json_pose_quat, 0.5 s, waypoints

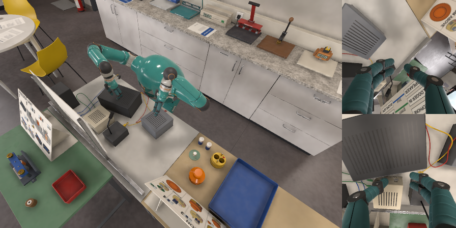R 441 17 1061, 0 0 -100, -17 99 0, 45, tips 0 -32 146, 12 31 147, -12 31 146. L 402 378 1159, 47 0 -88, 69 62 37, 20, tips 0 19 146, 12 -18 146, -12 -18 146. Base. Camera 795 806 1931, -46 -37 -81, -66 75 3
{"right": {"position": [0.441, 0.017, 1.061], "rotation": [0.002, -0.085, 0.996, 0.001], "gripper": 0.045, "thumb": [0.000, -0.032, 0.146], "index": [0.012, 0.031, 0.147], "middle": [-0.012, 0.031, 0.146]}, "left": {"position": [0.402, 0.378, 1.159], "rotation": [0.220, 0.426, 0.871, 0.107], "gripper": 0.020, "thumb": [0.000, 0.019, 0.146], "index": [0.012, -0.018, 0.146], "middle": [-0.012, -0.018, 0.146]}, "base": [0.000, 0.000, 0.000]}

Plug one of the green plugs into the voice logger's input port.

{"right": {"position": [0.489, 0.007, 0.996], "rotation": [0.001, -0.085, 0.996, 0.001], "gripper": 0.027, "thumb": [0.000, -0.022, 0.146], "index": [0.012, 0.021, 0.146], "middle": [-0.012, 0.023, 0.147]}, "left": {"position": [0.403, 0.378, 1.159], "gripper": 0.021, "thumb": [0.000, 0.019, 0.145]}}
